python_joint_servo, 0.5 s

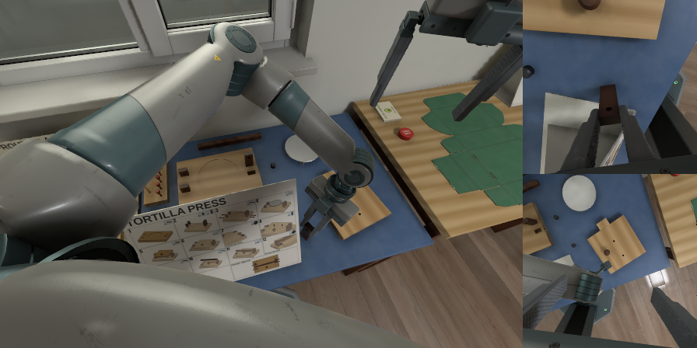R joints 112 38 -86 115 -67 98 -101, 499 -158 476, 0 0 -100, 0 -100 0, 128. L joints 87 -3 -120 100 99 -69 63, 380 -57 89, -25 19 -95, -59 -81 0, 29. Torso joints 767. Base. Head 16 57. Camera 123 17 738, 52 15 -84, 27 -96 0
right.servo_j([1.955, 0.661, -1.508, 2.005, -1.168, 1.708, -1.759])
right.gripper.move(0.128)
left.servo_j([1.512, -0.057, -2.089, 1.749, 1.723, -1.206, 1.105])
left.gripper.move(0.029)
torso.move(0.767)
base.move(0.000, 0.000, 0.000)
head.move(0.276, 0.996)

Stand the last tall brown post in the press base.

left.servo_j([1.550, -0.036, -2.059, 1.771, 1.753, -1.225, 1.129])
left.gripper.move(0.000)
head.move(0.274, 0.996)
